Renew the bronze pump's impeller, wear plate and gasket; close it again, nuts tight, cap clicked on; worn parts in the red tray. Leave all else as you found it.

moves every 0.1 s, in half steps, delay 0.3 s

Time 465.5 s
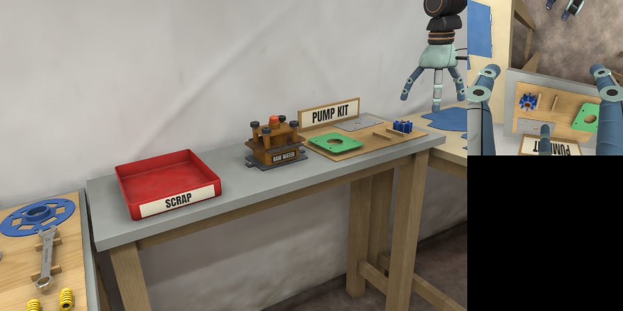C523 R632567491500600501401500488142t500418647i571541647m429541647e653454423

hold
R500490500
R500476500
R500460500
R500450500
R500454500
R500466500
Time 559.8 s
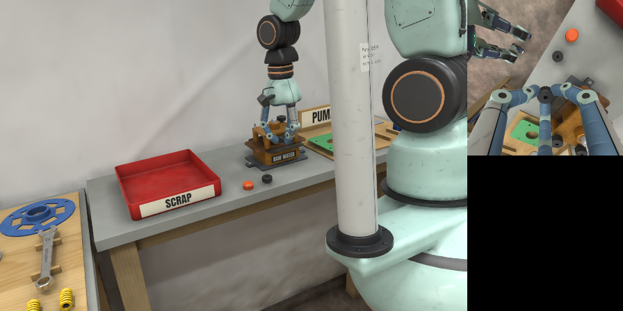C523 R525577460500600499458501591019t500483646i516509646m485509646e562446417

R502548500
R502526500i476488485m522487486
R500512500t500515492i479489488m519489489
Rt500512494i483492491m515491492
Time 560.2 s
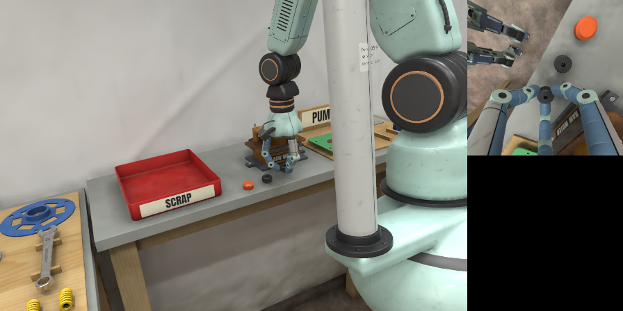C523 R525595459501600500460501592019t500483646i516509646m485509646e551454431

hold
hold
Rt500506497i491495496m508495496
Rt500500499i500499500m501500500
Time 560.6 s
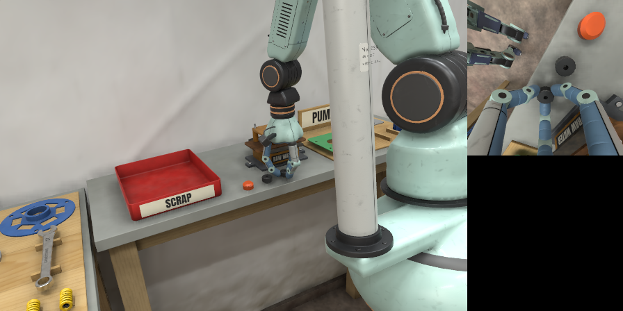C523 R525597460500600500460500592020t500483646i516510646m485509646e549456433

Rt500498500i502501500m499501500
Rt500496500i504502500m497502500
Rt500496500m497502499
hold
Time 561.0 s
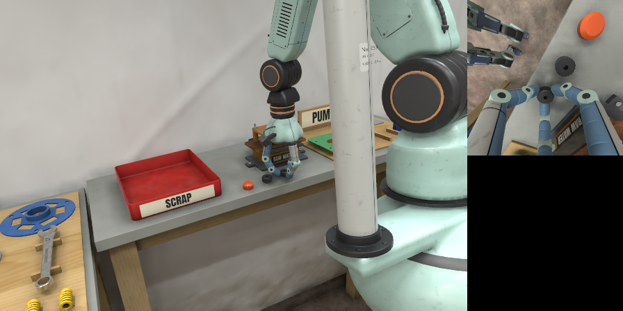C523 R525597460500600500460500592022t500481646i517510647m484509647e549455433

Ri502501500m497502500
Rt500498501
hold
Rm499501500
Ri501500500
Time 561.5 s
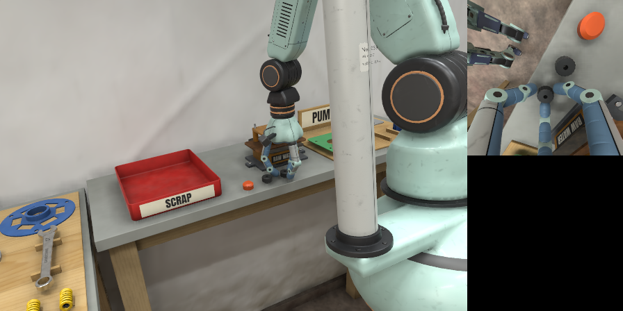C523 R525597460500600500460500592030t500477646i520512646m480511646e549455433

hold
R500488500
R500466500
R500438502500502500500
R500414504500508500500
R501402510498522500500
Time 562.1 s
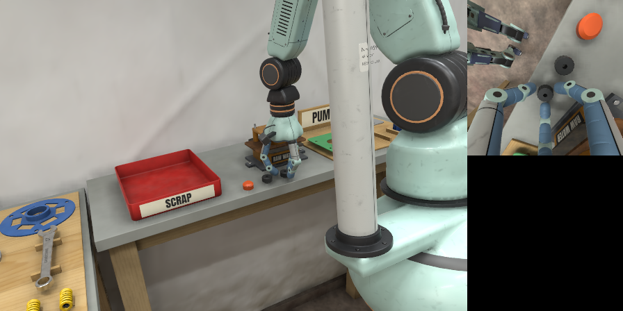C523 R525595460500600500460500592033t500476647i521512646m479512646e550455432

R502404518498538500500
R503420530500556500500
R504436539500572500500
R503458545500584498500
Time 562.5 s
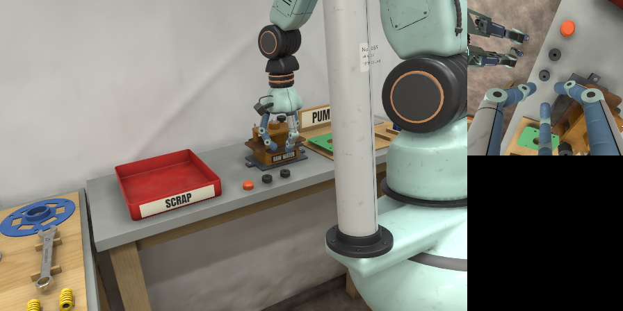C523 R525576461500600500471500596033t500476647i522512646m479513646e560448421

R503476549500594498500
R504490551500596498500
R504498551500598500500
R505502549500596500500
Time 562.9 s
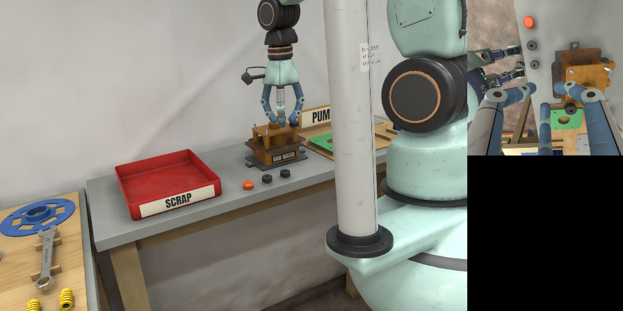C523 R526564470500600500527500596033t500476647i522512646m479513646e565445416

R504500551500596498500
R505500549500596498500
R505500549502598498500
R504500551502598498500
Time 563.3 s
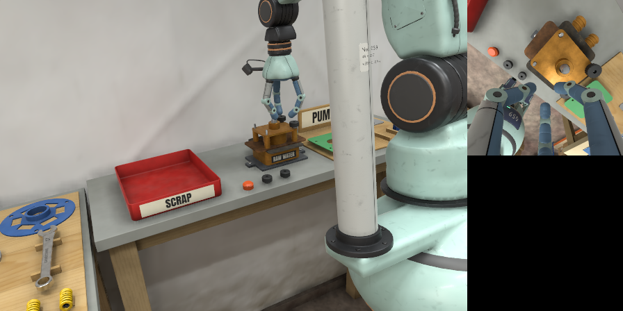C523 R527563481500600499584501554033t500476647i522512646m479513646e563447421

R505500549502598500500
R505502547502596500500
R505502547500590498500
R504504541500578498500
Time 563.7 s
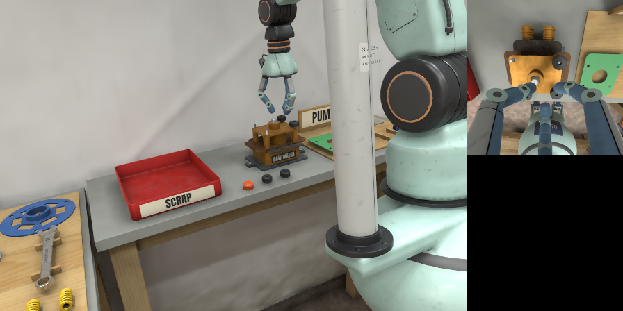C523 R528563492500600500598500483033t500476647i522512646m479513646e560450428

R503512530500560500500
R502522518502538500500
R499534508502516500500
R500538500
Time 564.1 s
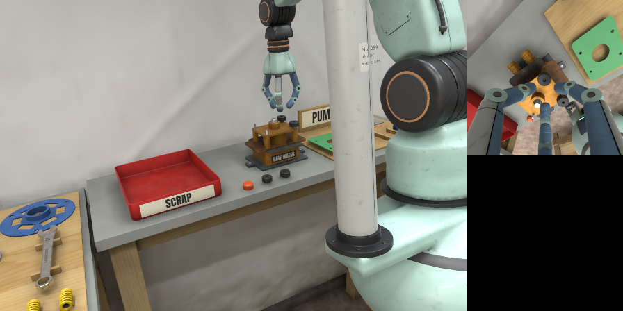C523 R529564501500600500569500428033t500476647i522512646m479513646e559453435

R500534500500500500500
R500522500
R500510500
hold
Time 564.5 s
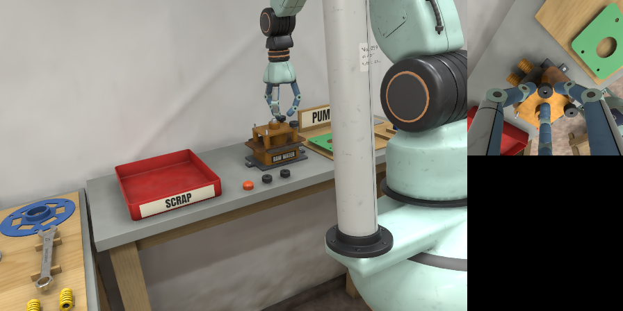C523 R529571503500600500560500420033t500476647i522512646m479513646e557456439

hold
Rt500505500i496498500m503498500
hold
R498500498500496498500t500505500i496498500
R500500500500492498500t500505500i496498500m503498500
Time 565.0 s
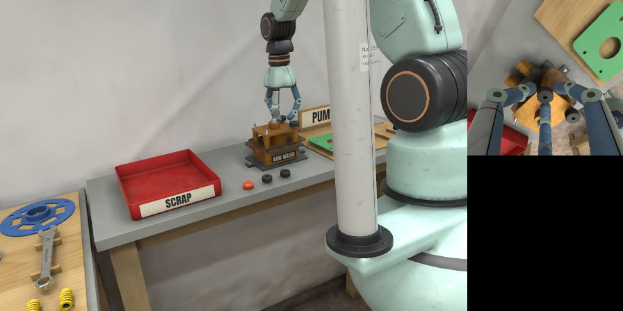C523 R529573503500600500560500420033t500476647i522512646m480512646e557457440

R500500500500478500500t500501500i496498500m503498500
R500500500500458502500t500499500i496497500m503498501
R500500498500424502500t500502499i499499499m499500500
R500500500500396500500t500510496i491494495m508496496
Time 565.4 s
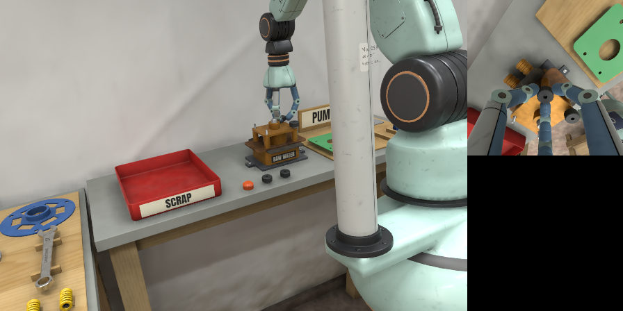C523 R529573503500600500564500423023t500481647i517510647m483510646e557457440

R498500500500382500500t500517492i483489489m517491490
R498500500500382502500t500522489i477485484m524487485
R500498500500382502500t500520490i477484485
R500498500500380502500t500519490i478484485
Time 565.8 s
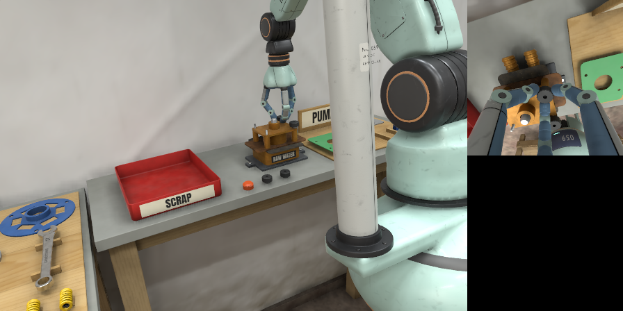C523 R529573503500600500597500475021t500482647i516510646m484509646e557457440

R500498500500380502500
R500498500500380502500
R500498500500382500500
R500498500500380500500
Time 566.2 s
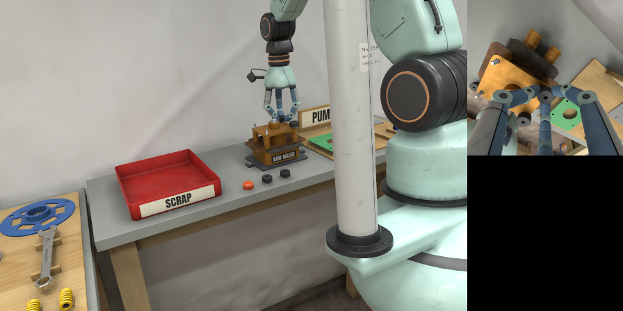C523 R529573503500600500580500560019t500483646i515510646m485509646e557457440

R498498500500382502500
R498498500500380502500
R498498500500380502500
R498498500500378500500
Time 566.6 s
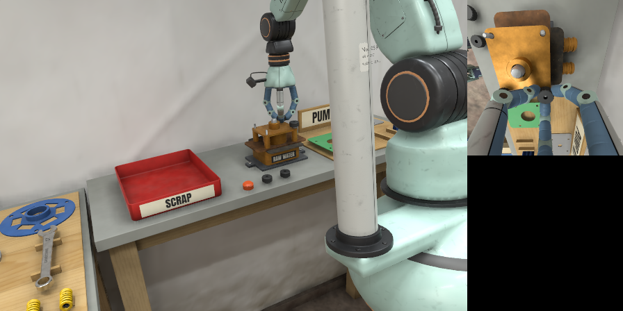C523 R529573503500600500503500600019t500483646i515510646m485509646e557457440

R498498500500380500500
R498498500500382500500i479484485m523488485
R498498500500380502500
R498498500500380502500
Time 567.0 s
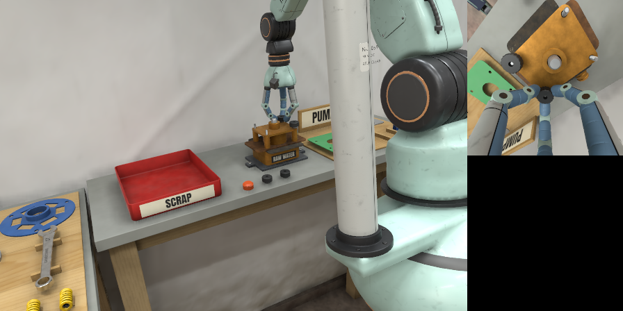C523 R529573503500600500424500565019t500483646i515510646m484509646e557457440

R498498498500382500500
R498498498500380500500
R498498498498380502500
R500498498500382502500
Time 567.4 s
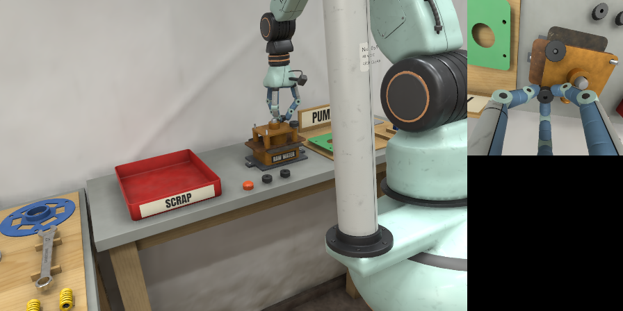C523 R529573503500600500402500481019t500483646i515509646m485509646e557457440

R500498498500380500500
R500498498500384500500
R500498498500398502500
R500498498500418502500
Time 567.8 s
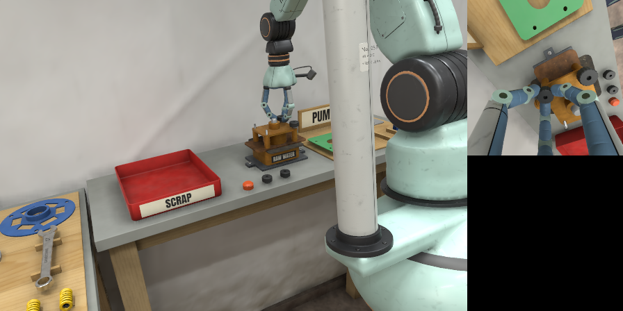C523 R529573503500600500454500411019t500483646i515509646m485509645e557457440

R500498498500454500500
hold
hold
R500498500500504500500t500515493i484488490m517491490
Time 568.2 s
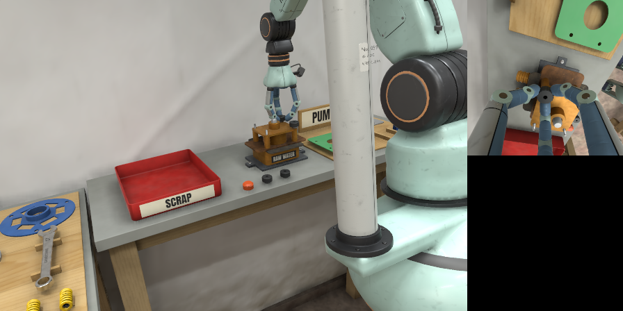C523 R529573503500600500520500402019t500483646i515509646m485509645e557457440

R500498500500512500500t500505498i494496497m506497497
R500498498500534500500t500499500i501500500m499500500
R500498498500558500500t500497500i502502500m497501500
R500500500500584500500t500496500i503503500m496502500
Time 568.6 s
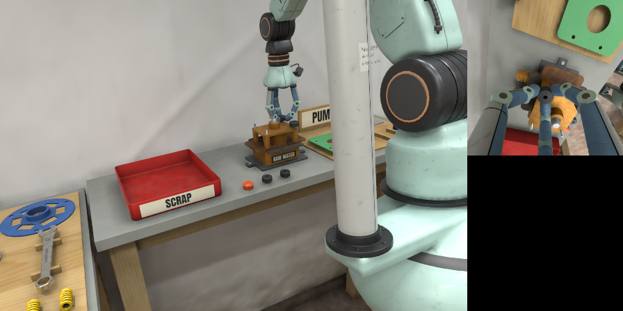C523 R529573503500600501521500402019t500483646i516509646m485509645e557457440

R500500500498604498500
R500500500498616498500m498501500
R500500500500618498500t500498500m498500500
R500500500500618500500i501500500m498500501
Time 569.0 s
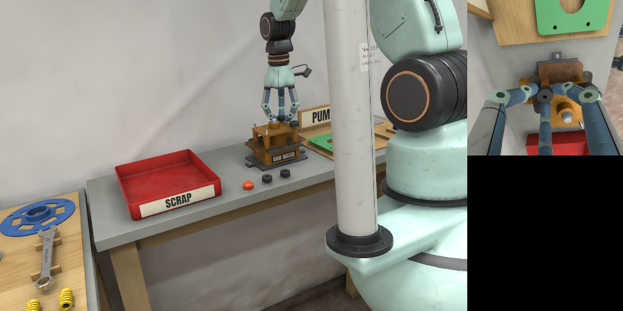C523 R529573503500600500471500404027t500478647i519511646m482511646e557457440

R500500500500618500500m498501501
R500500500500616498500i501500500
R500500500500618498500
R500500500500616500500
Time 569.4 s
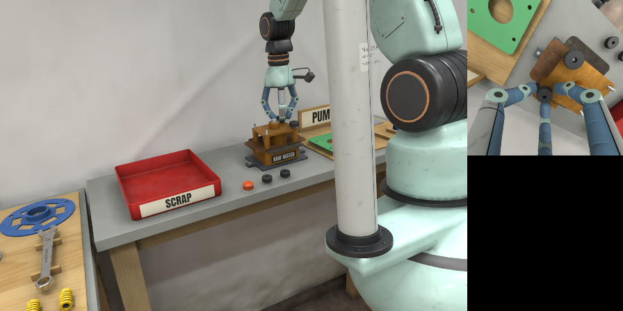C523 R529573503500600500408500461031t500476647i520512646m480511646e557457440

R500500500500616500500
R500500500500616498500
R500500500500618498500
R500500500500618500500
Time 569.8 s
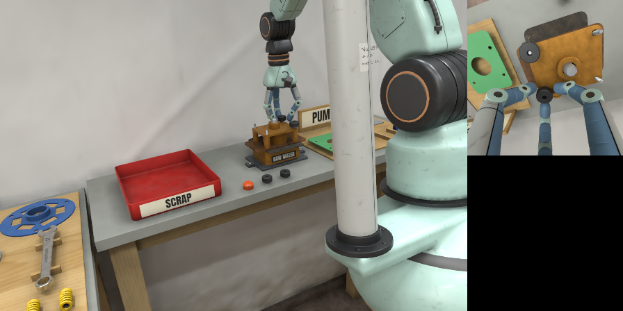C523 R529573503500600500411500546032t500476647i521512646m479512647e557457440

R500500500500620500500
R500500500500618498500
R500500500500618498500
R500500500500616500500
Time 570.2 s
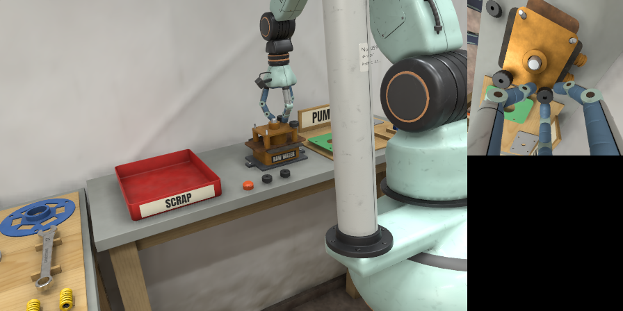C523 R529573503500600500480500598032t500476647i521512646m479512647e557457440

R500500500500618500500
R500500500500616498500
R500500500500618498500
R500500500500616498500
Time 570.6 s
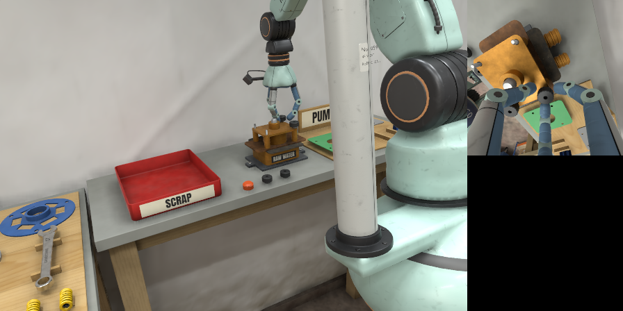C523 R529573503500600500562500578032t500476647i521512646m479512647e557457440

R500500500500616500500
R500500500502616500500
R500500500500612498500
R500500500500588498500
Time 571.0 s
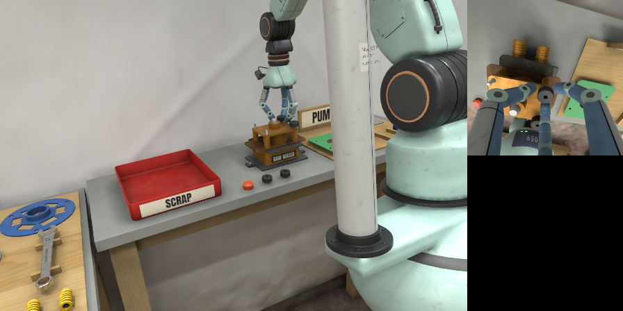C523 R529573503500600500600500501032t500476647i521512646m479512647e557457440

R500500500500560498500
R500500500500530500500
hold
hold
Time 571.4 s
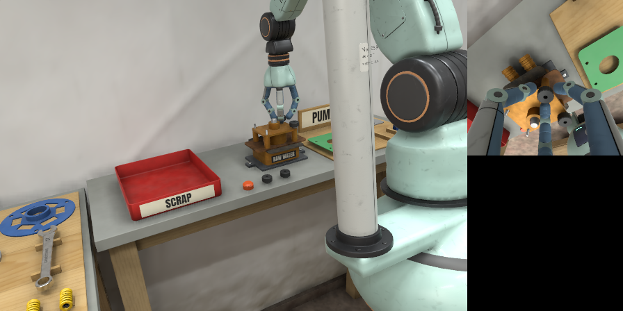C523 R529573503500600500575500434032t500476647i521512646m479512647e557457440

R500500500500498500500t500505500i496498500m504497500
R500500500500494500500
R500500500500478500500t500505500m504497500
R500500500500456500500t500506500i496498500m505498500
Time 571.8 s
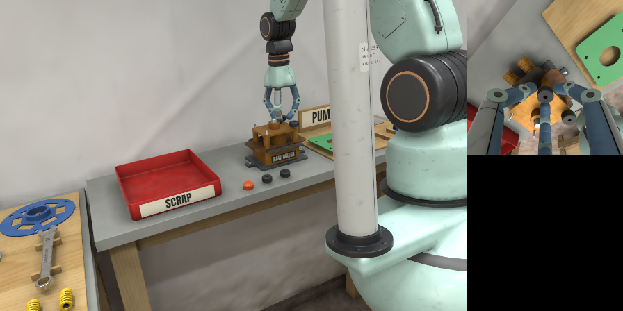C523 R529573503500600500570500428032t500476647i521512646m479512647e557457440

R500500500500424500500t500501500i501500500m502499500
R500500500500396502500t500507497i492495496m509495496
R500500498500384502500t500514492i483489490m518490489
R502500500500380502500t500519489i476485485m525488484
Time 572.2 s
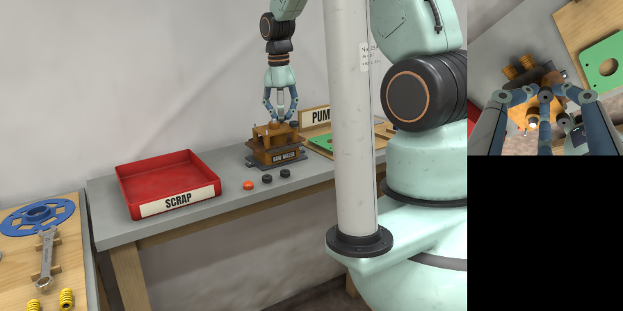C523 R529573503500600500585500448023t500481647i517511647m483509647e557457440

R500498500500380500500
R500498500500380500500i478486486
R500498500500380502500t500517491
R500498500500380502500
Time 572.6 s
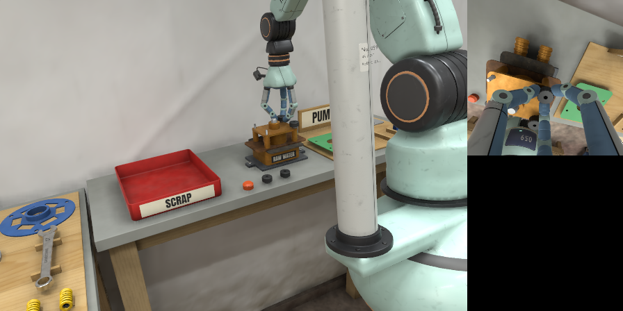C523 R529573503500600500595500531019t500483646i516510646m484508646e557457440

R500498500500380502500
R500498500500380502500
R500498500500380502500
R498498500500380500500
